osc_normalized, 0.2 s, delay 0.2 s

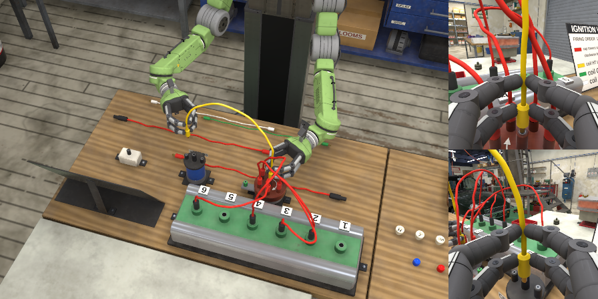R 597 -138 1038, 77 64 0, 64 -77 -1, 1, tips 19 -8 145, 18 9 145, -18 12 145, -18 -11 145. L 633 152 968, 86 -50 -1, -50 -86 0, 2, tips 19 9 145, 18 -9 145, -18 -12 146, -18 12 146. Base. Camera 1538 307 2252, -58 -20 -79, -30 95 -2

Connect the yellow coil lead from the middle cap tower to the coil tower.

[0.000, 0.000, 0.000, 0.000, 0.000, 0.000, 1.00, 0.000, 0.000, 0.000, 0.000, 0.000, 0.000, 0.000, 0.000, 0.000, 0.000, 0.000, 0.000, 0.000, 0.001, -0.020, 0.000, 0.000, 0.000, 1.00, 0.000, 0.000, 0.000, 0.000, 0.000, 0.000, 0.000, 0.000, 0.000, 0.000, 0.000, 0.000, 0.000, 0.000, 0.000]
